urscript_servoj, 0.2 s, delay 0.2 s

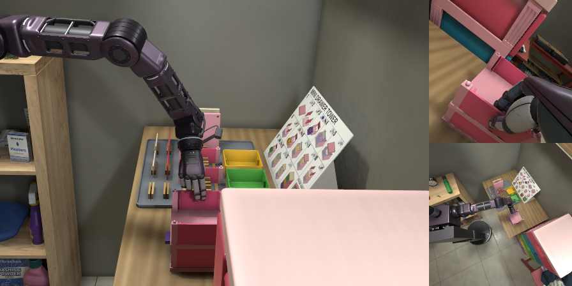R joints 2 97 -67 74 88 -60 154, 86 -662 903, -2 -13 -99, -97 -25 5, 2, tips 13 31 106, 20 46 106, 6 46 106, -8 35 48, -18 34 44. Torso joints 756. Base. Camera -922 -874 1525, 89 16 -42, 20 -98 5
servoj([0.0273, 1.6987, -1.1715, 1.2854, 1.5435, -1.0534, 2.6937])
rq_move(249)
set_thumb([0.013, 0.031, 0.106])
set_index([0.020, 0.046, 0.106])
set_middle([0.006, 0.046, 0.106])
set_ring([-0.008, 0.035, 0.048])
set_little([-0.018, 0.034, 0.044])
set_torso([0.756])
set_base([0.000, 0.000, 0.0000])

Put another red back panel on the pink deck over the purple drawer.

servoj([0.0358, 1.8218, -1.1829, 1.3945, 1.5859, -1.0576, 2.6846])
rq_move(193)
set_thumb([0.013, 0.023, 0.105])
set_index([0.020, 0.055, 0.105])
set_middle([0.006, 0.055, 0.105])
set_ring([-0.008, 0.034, 0.053])
set_little([-0.018, 0.034, 0.048])
set_base([0.000, 0.000, 0.0002])
